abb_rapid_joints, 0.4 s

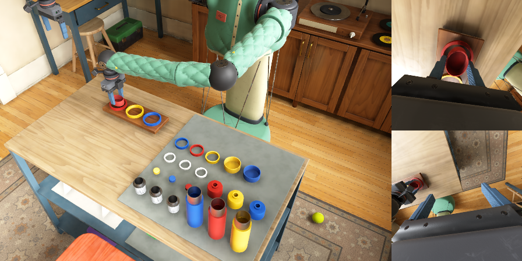R joints 114 61 -101 90 -79 100 -151, 781 -496 328, 0 0 -100, 0 -100 0, 110. L joints 88 7 -94 84 88 -86 -8, 751 -212 63, 0 1 -100, -100 -9 0, 47. Torso joints 562. Base. Camera 1510 827 1080, -56 -43 -71, -60 80 -1
T_ROB_R: MoveAbsJ [113.8,60.9,-101.2,90.1,-78.6,100.1,-150.9], vmax, fine, tool0;
T_ROB_R: g_MoveTo 110.0;
T_ROB_L: MoveAbsJ [87.6,6.6,-93.6,83.6,88.3,-86.1,-7.8], vmax, fine, tool0;
T_ROB_L: g_MoveTo 47.4;
Set_torso [561.9];
Set_base [0.0,0.0,0.0];

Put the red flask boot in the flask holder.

T_ROB_R: MoveAbsJ [113.9,60.8,-101.2,90.0,-78.5,100.2,-150.9], vmax, fine, tool0;
T_ROB_L: MoveAbsJ [87.3,6.6,-94.7,83.5,88.2,-85.0,-7.8], vmax, fine, tool0;
T_ROB_L: g_MoveTo 43.1;
Set_torso [560.5];
